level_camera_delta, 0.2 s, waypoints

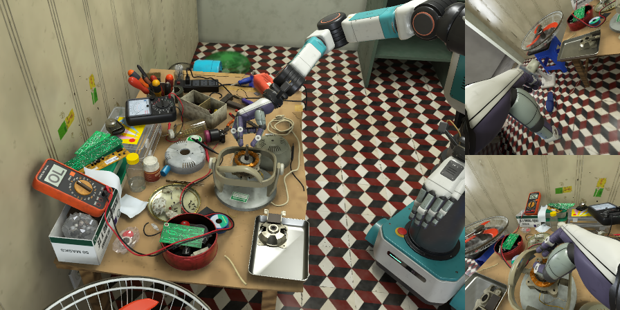R 44 803 1008, -9 67 -74, -99 0 12, 19, tips 15 31 121, 24 65 123, 6 65 123, -9 31 78, -18 32 70. L 469 788 746, 1 100 1, 78 -2 62, 93, tips 15 10 122, 21 -103 119, 4 -105 123, -13 -106 119, -28 -102 98. Camera 976, 0 64 76, 100 0 0

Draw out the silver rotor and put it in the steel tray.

R500517500500500500499t500500500i500500500m500499500r500500500l500500501 L500500500
